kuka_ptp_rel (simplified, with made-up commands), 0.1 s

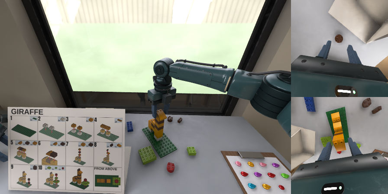R joints 99 14 -95 70 99 -89 26, 541 -45 916, 1 0 -100, 50 -86 0, 51. L joints 88 87 -99 77 104 -77 -78, 391 570 815, 9 -18 -98, -91 -41 0, 51. Torso joints 302. Base. Camera 119 4 1254, 85 4 -52, 4 -100 0

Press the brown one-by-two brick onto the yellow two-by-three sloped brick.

R: PTP_REL {A1 0.11, A2 0.00, A3 0.07, A4 -0.01, A5 0.06, A6 -0.13, A7 -0.01}
R: GRIP(52.2)
